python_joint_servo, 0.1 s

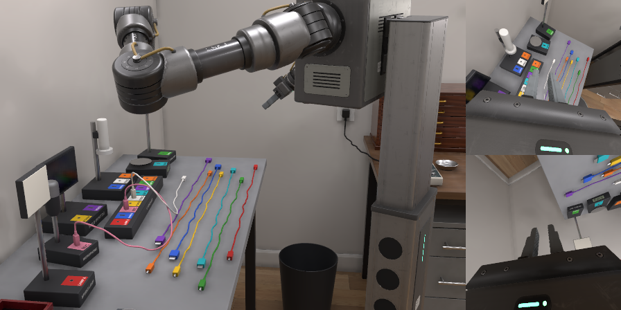R joints 15 53 -16 132 -66 -50 103, 495 -326 206, 72 14 -68, -20 98 0, 20. L joints 61 60 -43 119 -71 -4 -88, 540 267 347, 45 -54 -71, -77 -64 0, 20. Torso joints 865. Base. Camera -449 1327 625, 53 -79 -31, -84 -55 -2
right.servo_j([0.261, 0.917, -0.284, 2.297, -1.146, -0.875, 1.799])
right.gripper.move(0.020)
left.servo_j([1.071, 1.041, -0.749, 2.085, -1.234, -0.077, -1.543])
left.gripper.move(0.020)
torso.move(0.865)
base.move(0.000, 0.000, 0.000)

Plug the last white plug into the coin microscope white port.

right.servo_j([0.263, 0.917, -0.286, 2.299, -1.149, -0.878, 1.803])
left.servo_j([1.069, 1.044, -0.748, 2.087, -1.231, -0.077, -1.544])
base.move(0.000, 0.000, -0.090)
